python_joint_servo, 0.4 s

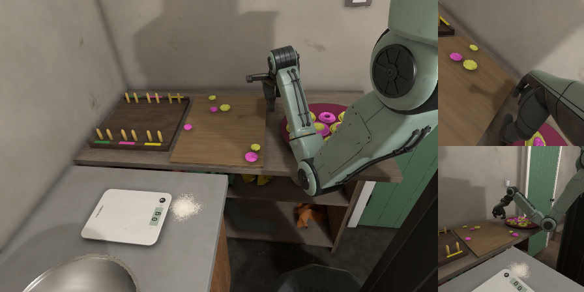R joints 61 18 116 -10 -97 11, 334 -497 68, -1 0 -100, 23 -97 0, 30, tips 22 22 129, 22 90 131, 8 53 90, -13 48 80. Torso joints 613. Base. Camera 251 389 642, 24 -72 -66, -97 -25 -8
arm.servo_j([1.071, 0.307, 2.017, -0.166, -1.697, 0.188])
arm.gripper.move(0.030)
arm.move_thumb(0.022, 0.022, 0.129)
arm.move_index(0.022, 0.090, 0.131)
arm.move_middle(0.008, 0.053, 0.090)
arm.move_ring(-0.013, 0.048, 0.080)
torso.move(0.613)
base.move(0.000, 0.000, 0.000)

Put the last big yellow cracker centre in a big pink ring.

arm.servo_j([0.908, 0.428, 1.817, -0.250, -1.635, 0.323])
arm.move_thumb(0.021, 0.022, 0.129)
arm.move_ring(-0.013, 0.048, 0.079)
